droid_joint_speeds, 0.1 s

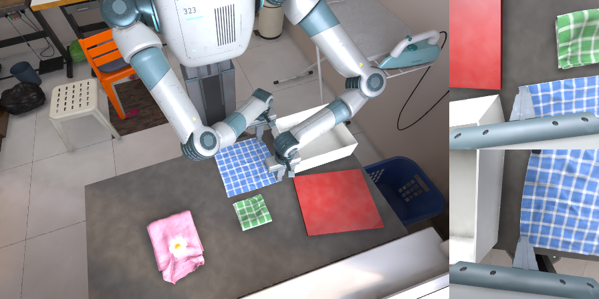R joints 52 -12 -121 101 -132 80 -54, 206 148 13, 0 -1 -100, 3 -100 1, 0. L joints 46 36 -91 109 47 -77 79, 426 158 13, 0 0 -100, 3 -100 0, 0. Torso joints 829. Base. Camera 865 -131 1048, -53 9 -85, 27 96 -7

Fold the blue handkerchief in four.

[0.00, 0.00, 0.00, 0.00, 0.00, 0.00, 0.00, 1.00, 0.00, 0.00, 0.00, 0.00, 0.00, 0.00, 0.00, 1.00, 0.000, 0.000, 0.000, 0.00]
